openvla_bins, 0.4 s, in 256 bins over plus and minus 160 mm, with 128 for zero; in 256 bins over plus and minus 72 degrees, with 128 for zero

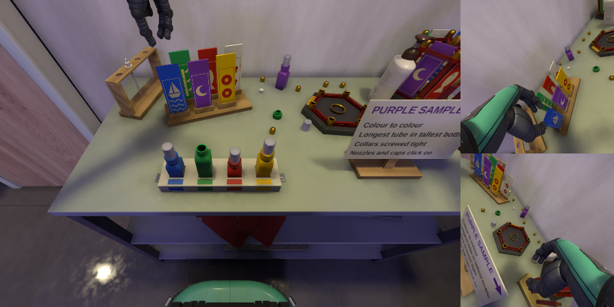R 526 -185 363, 0 62 78, -49 -68 54, 38, tips 15 20 124, 23 73 125, 6 73 125, -10 40 66, -21 39 60. L -154 -251 394, -1 62 78, -36 73 -58, 26, tips 15 -26 124, 24 -67 125, 6 -67 125, -10 -40 66, -21 -39 59. Base. Head 0 40. Camera 1221, 0 -62 -79

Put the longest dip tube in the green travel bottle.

128 128 128 128 128 128 102 128 128 128 128 128 128 128 128 128 128 128 128 128 128 128 71 100 166 129 113 109 69 128 128 128 128 128 128 128 128 128 128 128 128 128 128 128 128 128 128 128 128
